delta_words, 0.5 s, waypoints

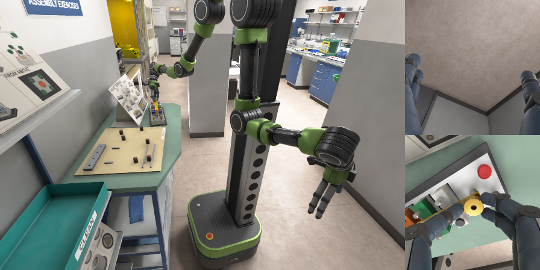R -362 548 1478, 0 100 0, 17 0 99, 21, tips 0 -20 144, 12 19 146, -12 18 146. L 399 479 430, 6 100 -4, 81 -2 59, 126, tips 0 75 145, 12 -74 147, -12 -74 147. Base. Camera 649, 1 51 86, 100 -2 0

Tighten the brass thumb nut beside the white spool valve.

R right 0 cw 19 close 16t500511497i500490498m500490498 L right 0 B500500500
